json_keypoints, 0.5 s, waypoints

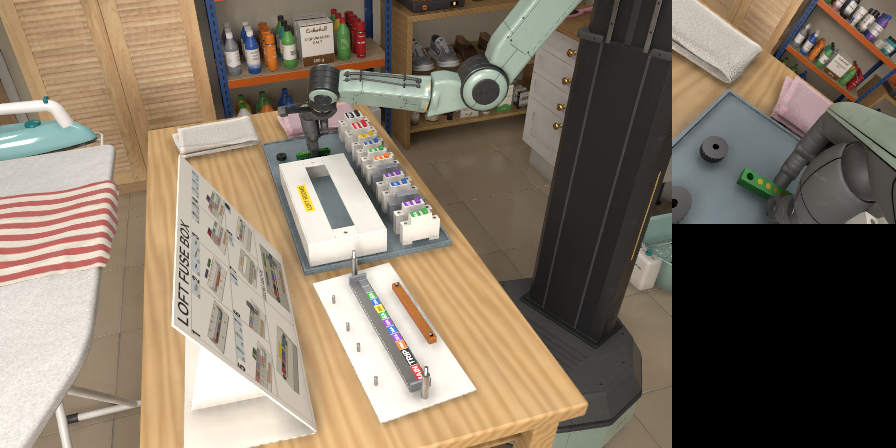R 483 -478 28, -2 -4 -100, -43 -90 4, 0, tips 19 42 148, 22 69 150, 8 53 80, -13 49 71. Base. Camera 1196 627 735, -46 -66 -59, -80 60 -5
{"arm": {"points": [484.5, -473.9, 147.6, 486.9, -469.1, 27.3, 478.3, -487.2, 28.1], "thumb": [19.3, 41.7, 148.3], "index": [21.5, 69.1, 149.9], "middle": [8.4, 52.5, 79.6], "ring": [-13.4, 49.3, 71.3]}, "base": [0.0, 0.0, 0.000]}

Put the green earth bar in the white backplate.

{"arm": {"points": [508.3, -432.1, 206.8, 510.4, -427.2, 86.5, 504.5, -446.2, 87.3], "thumb": [20.7, 55.2, 144.3], "index": [23.6, 55.0, 144.9], "middle": [8.4, 53.0, 76.4], "ring": [-13.4, 50.8, 67.4]}}
